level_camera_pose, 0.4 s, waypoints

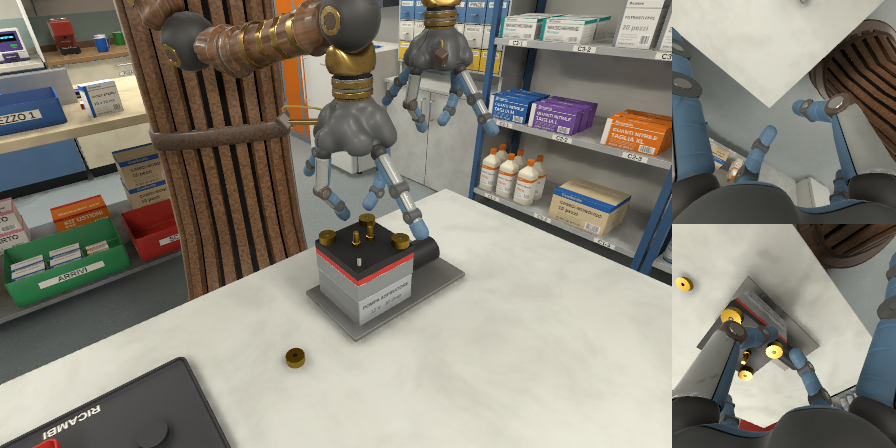R 17 331 597, 0 100 -1, 81 0 59, 31, tips 0 -25 179, 146 0 158, 0 25 179, -146 0 157. L 191 272 843, 0 100 0, -81 0 -58, 39, tips 0 30 179, 144 0 160, 0 -29 179, -146 0 158. Camera 472, -3 52 85, 100 5 0
R504583399500600499581500559031t500500500i500500500m500500500r500500500 L548568461500600500419500442039t500500500i500500500m500500500r500500500

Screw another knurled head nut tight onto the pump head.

R508584395500600500581500559031i499500501m499500500r500500501 L548568460500600500419499441039i502500498
